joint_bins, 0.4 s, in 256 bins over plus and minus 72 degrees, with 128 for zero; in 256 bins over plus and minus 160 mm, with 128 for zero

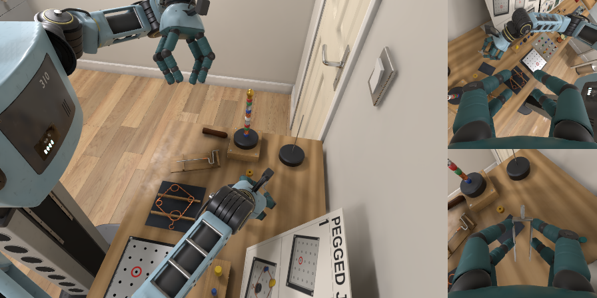R joints 52 37 -64 97 -112 52 -83, 543 -23 81, 33 59 -74, 72 -66 -21, 24, tips 19 -20 130, 19 21 131, -19 21 131, -19 -20 130. L joints 71 48 -35 120 -70 91 -71, 384 85 364, 6 -65 -76, -82 -47 34, 34, tips 19 25 131, 19 -25 131, -19 -25 131, -19 25 131. Torso joints 704. Base. Camera 457 -400 699, 1 65 -76, 100 0 1

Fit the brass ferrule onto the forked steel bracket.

115 142 132 136 145 104 92 22 128 128 128 128 128 128 128 128 128 128 128 128 150 96 98 106 107 139 161 82 128 128 128 128 128 128 128 128 128 128 128 128 128 128 128 128
